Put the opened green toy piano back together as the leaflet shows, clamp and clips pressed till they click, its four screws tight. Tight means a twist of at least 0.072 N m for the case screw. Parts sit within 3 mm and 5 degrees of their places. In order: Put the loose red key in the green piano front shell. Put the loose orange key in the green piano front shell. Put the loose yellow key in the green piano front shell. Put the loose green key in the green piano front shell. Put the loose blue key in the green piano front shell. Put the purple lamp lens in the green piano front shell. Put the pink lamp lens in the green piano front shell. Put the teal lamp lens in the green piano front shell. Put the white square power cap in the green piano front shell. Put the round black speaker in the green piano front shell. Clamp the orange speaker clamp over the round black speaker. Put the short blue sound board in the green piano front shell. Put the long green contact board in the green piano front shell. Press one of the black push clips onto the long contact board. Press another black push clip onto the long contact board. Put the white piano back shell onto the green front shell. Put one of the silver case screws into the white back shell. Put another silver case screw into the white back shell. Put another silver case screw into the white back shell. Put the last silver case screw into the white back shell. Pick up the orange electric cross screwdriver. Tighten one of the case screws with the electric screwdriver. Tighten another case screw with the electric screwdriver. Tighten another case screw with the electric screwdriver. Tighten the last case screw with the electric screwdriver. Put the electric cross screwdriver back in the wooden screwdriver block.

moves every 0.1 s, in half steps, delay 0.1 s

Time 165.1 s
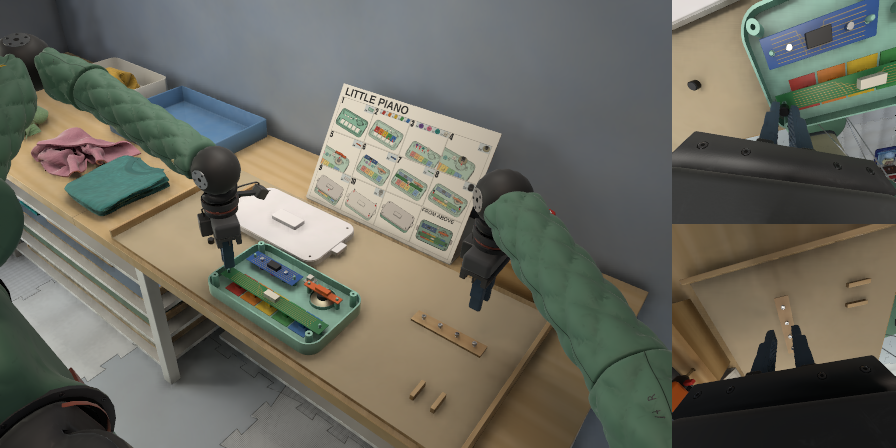C536 R567672419500600500437500423022e575617293 L450686462500600500535500406014e343605524

L496510498
L497512500
L497512500
L497512500
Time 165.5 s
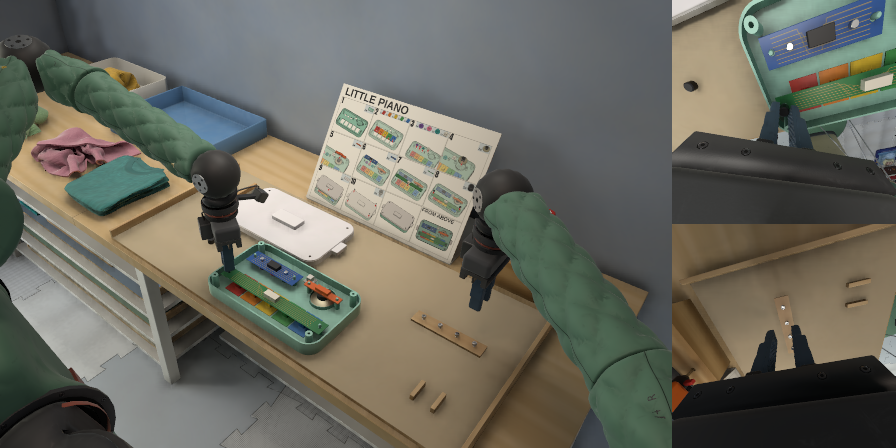C536 R567672419500600500437500423022e575617293 L450689462500600500535500406014e343606524

L497512500
hold
hold
hold
L499500498500500500510
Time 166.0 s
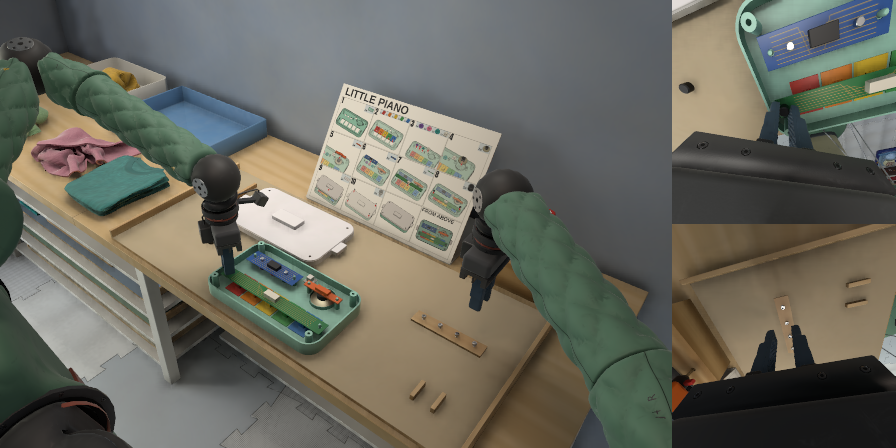C536 R567672419500600500437500423022e575617293 L450691462500600500535500406014e344607524

L499500498500500500508
hold
L497498500
L497494500
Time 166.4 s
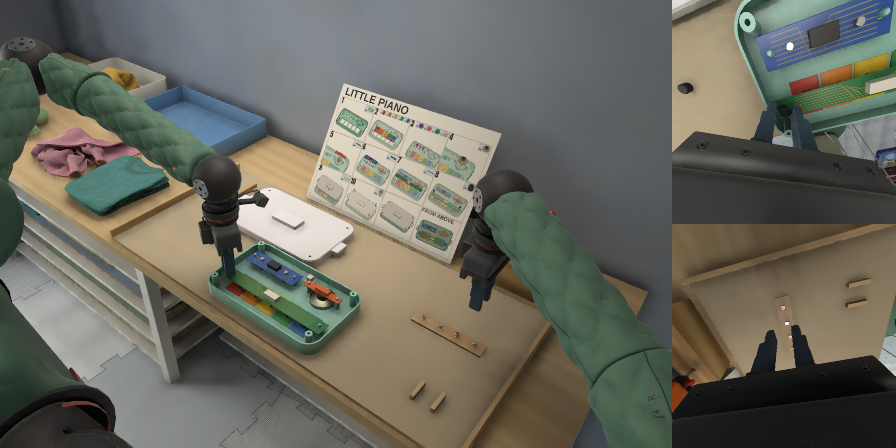C536 R567672419500600500437500423022e575617293 L450691462500600500535500406022e344607524

L497488500
L497482500
L499482498
L499486498
